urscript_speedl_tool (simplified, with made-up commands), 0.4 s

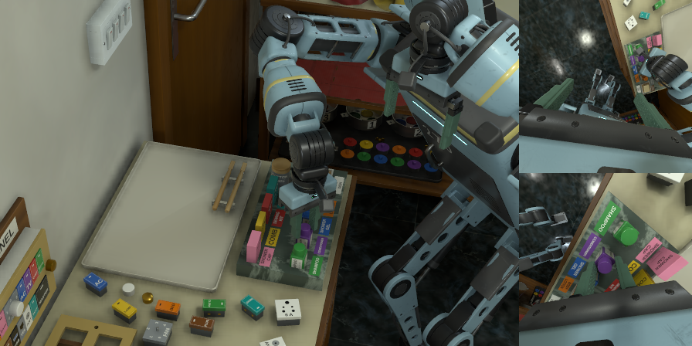R 127 1174 1220, 0 100 0, -82 0 -57, 34. L 291 821 1111, -1 100 0, -68 -1 73, 110. Base. Camera 1255, 2 64 76, 100 -3 0

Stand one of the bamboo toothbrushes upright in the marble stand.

right: speedl(in_tool([0.000, 0.000, -0.013, 0.00, 0.00, 0.00]), a=5)
right: rq_move(176)
left: speedl(in_tool([0.000, 0.000, 0.000, 0.00, 0.00, 0.00]), a=5)
left: rq_move(0)
set_base([0.000, 0.000, 0.000])
